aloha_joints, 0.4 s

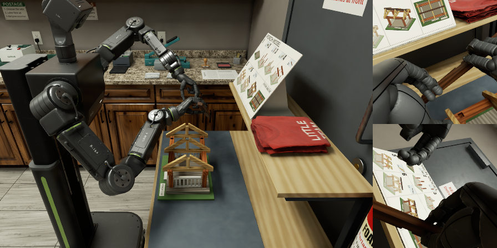R joints 35 18 -60 113 -46 -46 44, 554 48 332, 94 7 -34, 25 52 81, 7, tips 13 30 104, 18 49 107, 3 50 105, -9 34 56, -18 33 50. L joints 133 55 -139 124 69 -29 89, 498 140 340, 0 -48 -88, -100 4 -2, 33, tips 12 -16 105, 19 -62 106, 6 -62 105, -8 -34 56, -18 -33 50. Torso joints 748. Base. Camera 481 -918 812, 0 87 -50, 100 0 0
[2.325, 0.961, -2.418, 2.171, 1.203, -0.501, 1.549, 0.41, 0.012, -0.016, 0.105, 0.019, -0.062, 0.106, 0.006, -0.062, 0.105, -0.008, -0.034, 0.056, -0.018, -0.033, 0.050, 0.608, 0.323, -1.043, 1.969, -0.798, -0.806, 0.770, 0.09, 0.013, 0.030, 0.104, 0.018, 0.049, 0.107, 0.003, 0.050, 0.105, -0.009, 0.034, 0.056, -0.018, 0.033, 0.050, 0.748, 0.000, 0.000, 0.000]

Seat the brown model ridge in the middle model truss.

[2.293, 0.971, -2.360, 2.226, 1.126, -0.645, 1.637, 0.41, 0.012, -0.016, 0.105, 0.019, -0.062, 0.106, 0.006, -0.062, 0.105, -0.008, -0.033, 0.055, -0.017, -0.033, 0.050, 0.604, 0.305, -0.969, 2.084, -0.455, -1.053, 0.704, 0.00, 0.013, 0.042, 0.100, 0.018, 0.042, 0.104, 0.003, 0.045, 0.102, -0.009, 0.034, 0.056, -0.018, 0.033, 0.051, 0.748, 0.000, 0.000, 0.000]
